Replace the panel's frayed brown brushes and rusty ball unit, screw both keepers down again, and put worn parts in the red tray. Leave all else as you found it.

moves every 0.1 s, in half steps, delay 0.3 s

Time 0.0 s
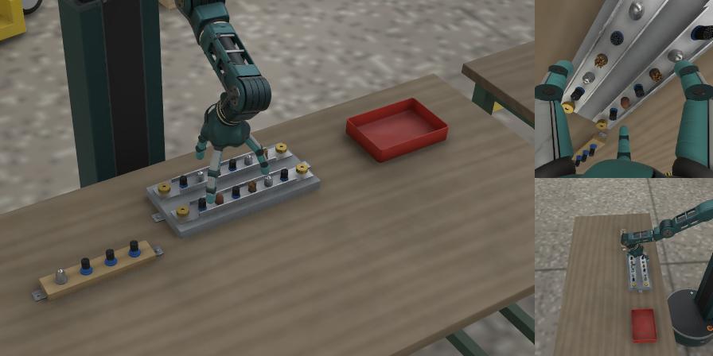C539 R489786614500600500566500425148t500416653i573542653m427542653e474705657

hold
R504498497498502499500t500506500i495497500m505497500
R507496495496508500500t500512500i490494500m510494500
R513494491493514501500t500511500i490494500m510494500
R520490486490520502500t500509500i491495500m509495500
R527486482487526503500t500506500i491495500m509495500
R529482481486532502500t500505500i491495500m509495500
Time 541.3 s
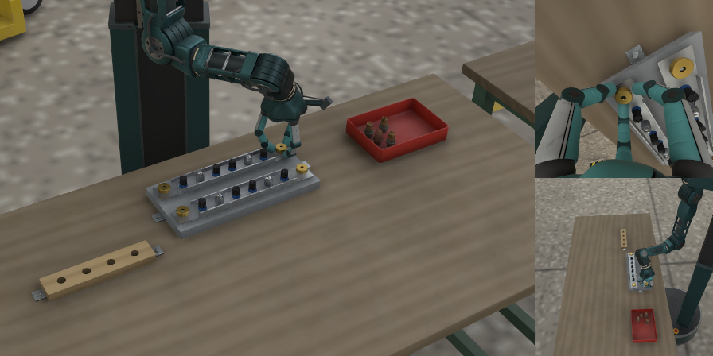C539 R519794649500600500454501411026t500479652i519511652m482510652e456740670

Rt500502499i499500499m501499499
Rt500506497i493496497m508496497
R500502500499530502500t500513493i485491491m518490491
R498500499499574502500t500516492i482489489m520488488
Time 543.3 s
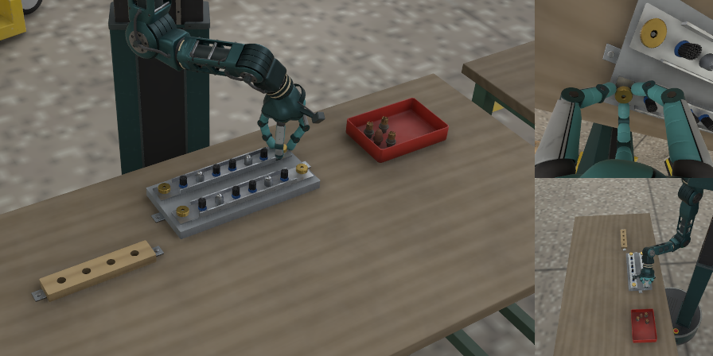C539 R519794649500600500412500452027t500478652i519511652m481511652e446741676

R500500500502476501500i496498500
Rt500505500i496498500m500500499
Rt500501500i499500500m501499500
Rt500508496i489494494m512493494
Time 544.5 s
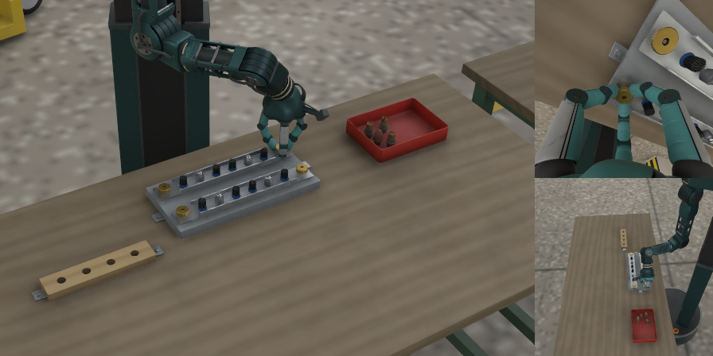C539 R519794649500600501410500456018t500483652i515509652m485509652e449741675

R498498499498530499500
Rt500518491i476486484
R499498502500502500500
Rt500515492i480489487m522488486
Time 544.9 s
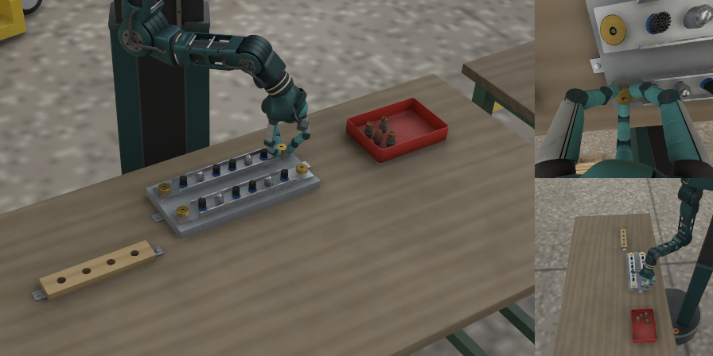C539 R519794648500600500401500513017t500484651i514508651m484509652e442740678

Rt500506497i491495495m510494495
R499500502500502500500t500499500i501500500m500500501
Rt500499500m499500500
Rt500498500i501501500m499501500
R499500502499470502500t500498499i501501499m498501499
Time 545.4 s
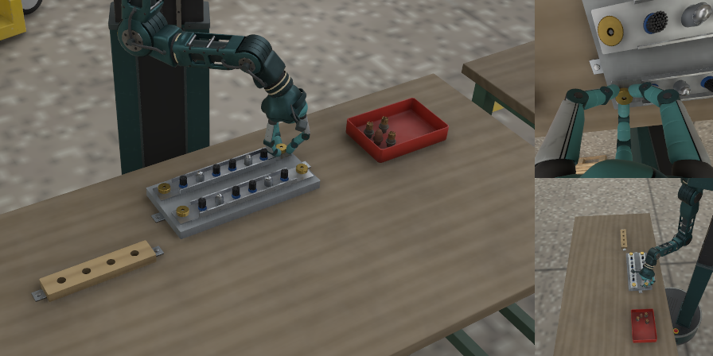C539 R519794648500600500401500514018t500484651i514508651m484509652e442740678

R499500502499430502500t500498499i501501499
R500500500500404500500m498501500
R500500500501392498500
R501500498501386498500
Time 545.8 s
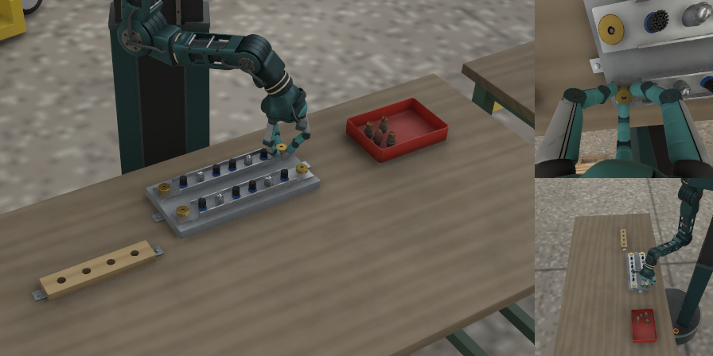C539 R519794649500600500401500513022t500481652i517510652m482510652e442740678

R503500497500384500500t500501500
R501500498500410500500t500501502i503501502m503498501
R501500498502452501500m503498501
R498500499502486501500t500502501i502501501m504498500
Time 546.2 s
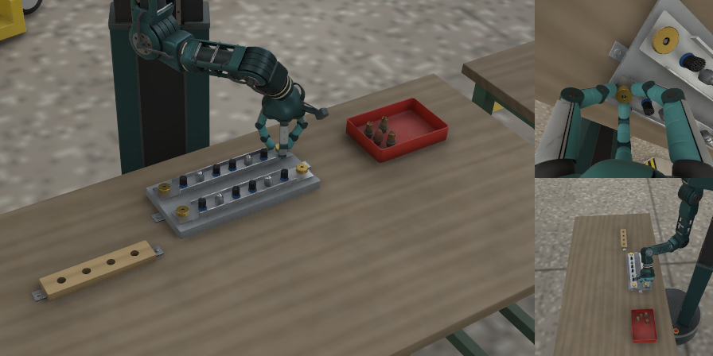C539 R519794649500600500422500437026t500479651i518510651m481511652e450741674

R500500500500500500500t500505500m499500500
Rt500504498i494497497m506497497
Rt500511494i484491492m516491491
R500500497500524500500t500517490i476486486m525486484
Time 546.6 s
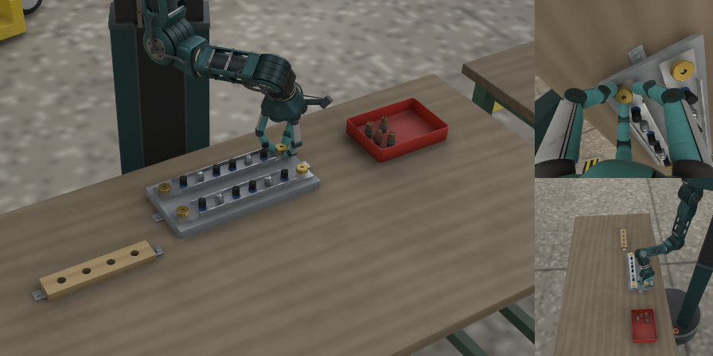C539 R519794649500600500455500411025t500480653i520512653m483510653e457740670

R500500497500568500500i480488488m523487485
R501500498500602500500t500512494i485492492m518490490
R500498497497616500500t500514493i483490491m519489489
R500498497498616499500t500516492i479488488m521488487
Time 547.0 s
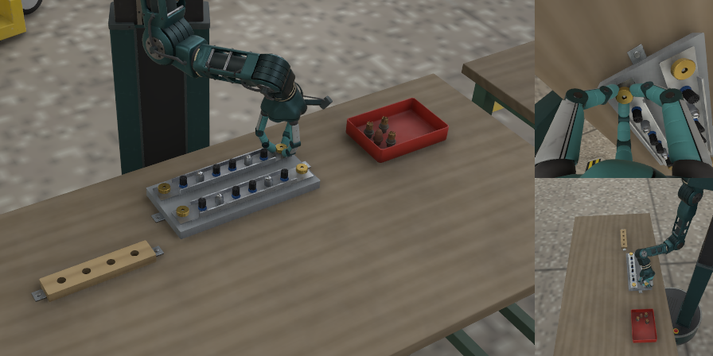C539 R519794649500600500449500414018t500483651i516509650m485509652e455740670

R498500499500610500500t500519490i477487486m524486484
R501500498498592499500
R504500498498554499500i480488487
R500500497498520499500i478487486
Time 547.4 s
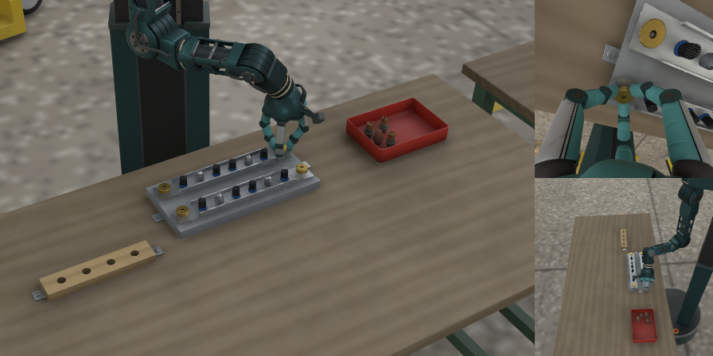C539 R519794649499600500404499472018t500482652i515509651m486508651e445740677

hold
Ri476486484m522487485
Rt500512494i484490491m515491491
Rt500503499i496498499m504498499
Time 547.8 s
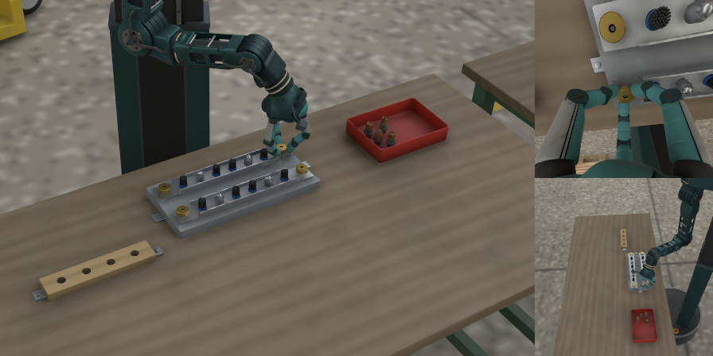C539 R519794649500600501401500514017t500484651i517510651m486508651e442740678

Rt500499500i501500500m499500500
R498500496500500500500t500499500i501501500m499501500
R497496497t500499499i502501499m499501499
R498482499t500498499i502501500m499501499
R500466500t500498499i503501500m499501499
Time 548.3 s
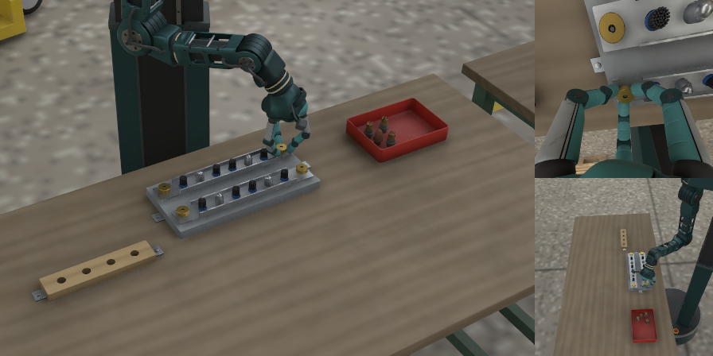C539 R519794649500600500401500514020t500483652i518510652m485509652e441740678

R507450503499496502500t500491500i508504501m492505500
R517442508500486500500t500485501i512507501m487508501
R527448511500474500500t500482501i516509501m483510501
R531460512500468500500t500481501i517510501m483510501
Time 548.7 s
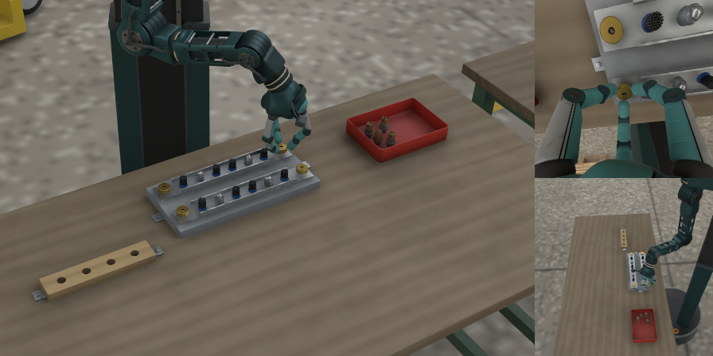C539 R519790649500600500401500514025t500480651i520511651m483510651e442740678

R533466514500464500500t500482500i517510500m483510500
R531468512500464500500t500482500i517510500m483510500
R530470514502464501500t500487500i511506500
R530470514502464501500
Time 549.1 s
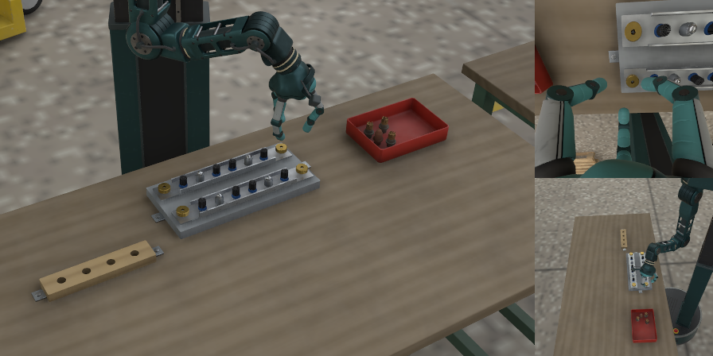C539 R524780651500600500400500499062t500461652i535520653m467519652e447741675

R531468512500464500500
R531468512500466500500
R527474511500472500500
R521480509502482501500
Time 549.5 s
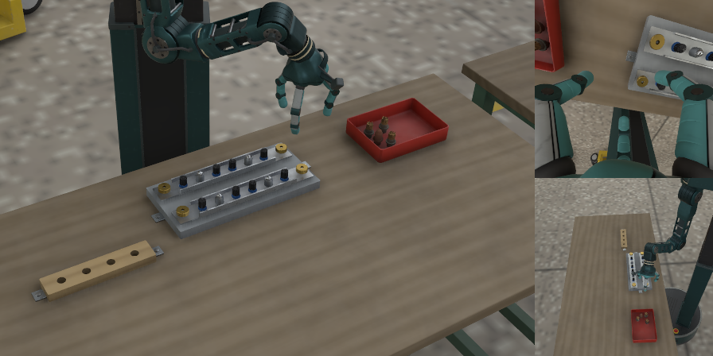C539 R530773654500600500404500472098t500443653i550529653m451528652e457740671

R509490505502492501500
R503496503
hold
hold
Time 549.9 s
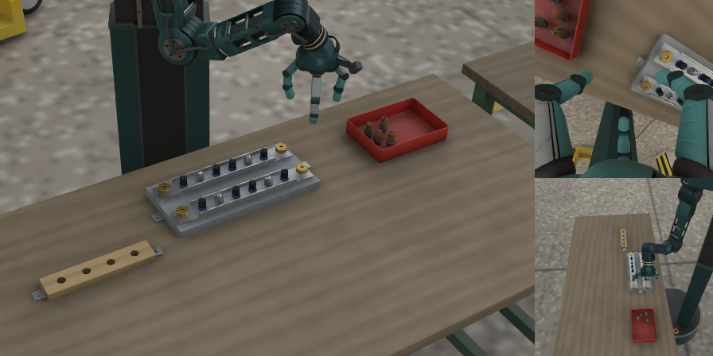C539 R536768656500600500412500453099t500442653i551529653m450529652e465739669

hold
hold
hold
hold
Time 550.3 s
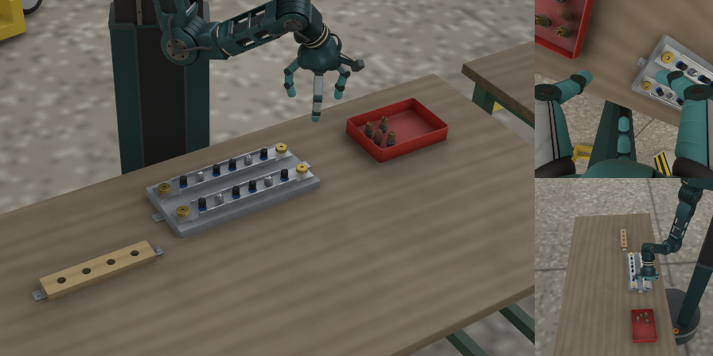C539 R536767656500600500412500453100t500442653i551529653m450529652e466739668

hold
hold
hold
hold
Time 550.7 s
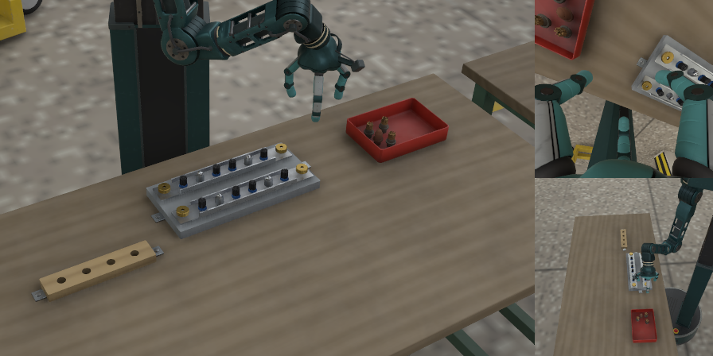C539 R536767656500600500412500453100t500442653i551529653m450529652e466739668

hold
hold
hold
hold
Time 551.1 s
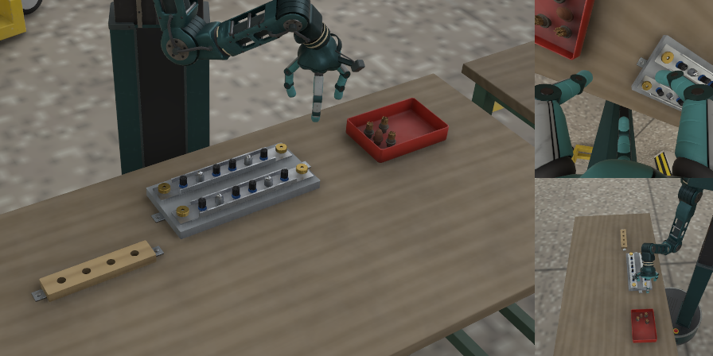C539 R536767656500600500412500453100t500442653i551529653m450529652e466739668

done
